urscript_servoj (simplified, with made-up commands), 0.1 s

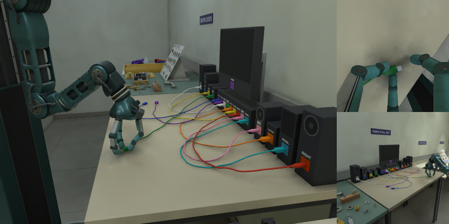R joints 2 -7 130 6 -87 155, 370 -25 869, -3 -18 -98, -93 -36 9, 38, tips 0 -16 152, 40 23 153, -16 9 154. Torso joints 698. Base. Camera 694 -684 1210, -25 92 -30, 97 25 -3
servoj([0.0345, -0.1300, 2.2650, 0.1088, -1.5198, 2.7031])
rq_move(190)
set_thumb([0.000, -0.016, 0.152])
set_index([0.040, 0.023, 0.153])
set_middle([-0.016, 0.009, 0.154])
set_torso([0.698])
set_base([0.000, 0.000, 0.0000])

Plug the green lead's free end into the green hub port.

servoj([0.0581, -0.1089, 2.2446, 0.1623, -1.5312, 2.6249])
rq_move(192)
set_index([0.041, 0.023, 0.153])
set_middle([-0.015, 0.009, 0.153])
